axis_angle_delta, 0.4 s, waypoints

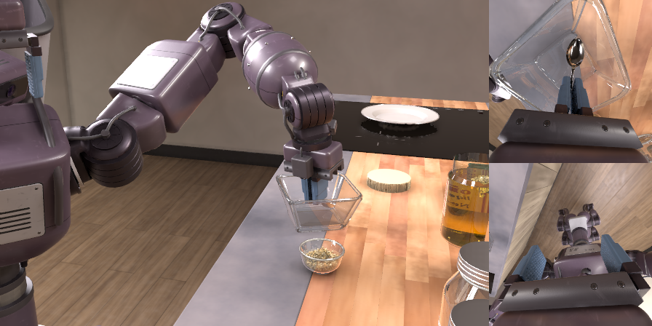R 459 25 325, 0 0 -100, 0 -100 0, 94. L 404 551 64, -3 15 -99, 91 41 3, 6. Camera 1178 -25 469, -82 45 -34, 48 88 0

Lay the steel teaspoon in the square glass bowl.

left position: 0.0 -0.1 -0.4; rotation: 0.13 -0.23 -0.96 0.1; gripper: 0.5
